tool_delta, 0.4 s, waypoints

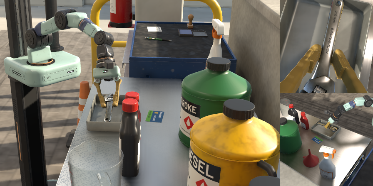R -93 571 1266, 11 84 -54, -99 14 2, 20. Camera 1517, 1 39 92, 100 -2 0

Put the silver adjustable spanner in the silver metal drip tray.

R489503514500500500480
